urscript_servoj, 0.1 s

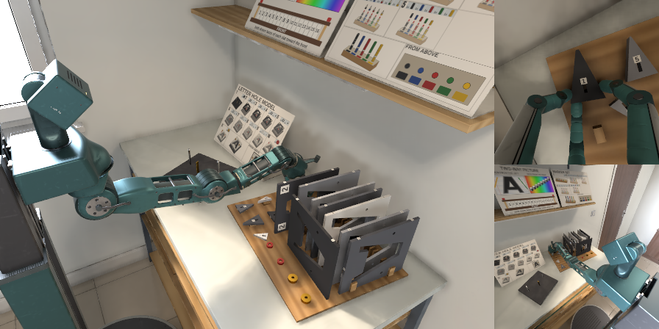R joints 2 69 35 25 -53 133, 808 6 864, 34 -6 -94, -79 -56 -25, 34, tips 0 -17 154, 42 25 153, -9 5 151. Torso joints 486. Base. Camera 45 -846 1713, 43 72 -55, 86 -51 1
servoj([0.0348, 1.2114, 0.6047, 0.4431, -0.9311, 2.3272])
rq_move(197)
set_thumb([0.000, -0.017, 0.154])
set_index([0.042, 0.025, 0.153])
set_middle([-0.009, 0.005, 0.151])
set_torso([0.486])
set_base([0.000, 0.000, 0.0000])

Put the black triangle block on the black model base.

servoj([0.0347, 1.2131, 0.6088, 0.4410, -0.9365, 2.3305])
rq_move(223)
set_thumb([0.000, -0.002, 0.146])
set_index([0.036, 0.021, 0.152])
set_middle([-0.005, 0.003, 0.150])
